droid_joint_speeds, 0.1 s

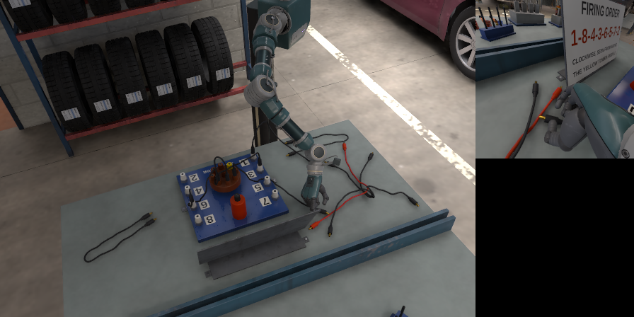R joints 61 62 -104 68 -148 48 -30, 550 -558 6, 44 -1 -90, -4 -100 -1, 13, tips 17 27 106, 18 67 107, 6 43 74, -10 40 66, -21 39 59. Torso joints 859. Base. Camera 1004 -1533 1283, -48 55 -68, 80 59 -9

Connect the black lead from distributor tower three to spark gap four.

[-0.05, 0.02, -0.02, 0.02, -0.22, -0.11, 0.06, 0.86, 0.000, 0.000, 0.000, 0.000, 0.000, 0.000, 0.000, 0.000, 0.000, 0.000, 0.000, 0.000, 0.000, 0.000, 0.000, 0.000, 0.000, 0.000, 0.00]
